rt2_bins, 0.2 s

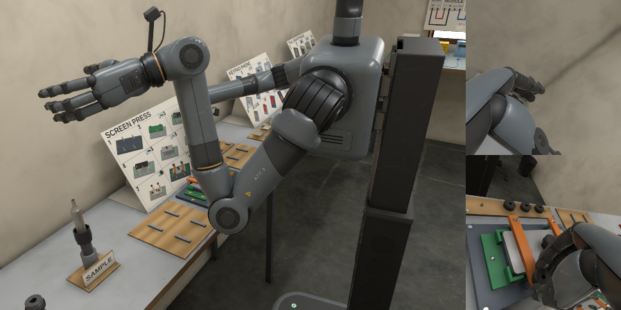R 521 -139 865, 0 -1 -100, -55 83 -1, 17, tips 16 31 123, 25 64 124, 6 64 124, -13 40 64. L 484 431 1347, 98 6 -17, 9 -98 16, 96, tips 17 13 122, 29 -106 123, 6 -107 125, -18 -107 121. Base. Camera -35 920 1545, 34 -81 -48, -93 -37 -3

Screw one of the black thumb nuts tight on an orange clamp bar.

0 128 128 128 127 127 41 251 128 127 129 128 128 128 128 128 128 128 128 127 128 128 128 128 128 128 0 128 128 128 128 128 128 128 128 128 128 128 128 128 128 128
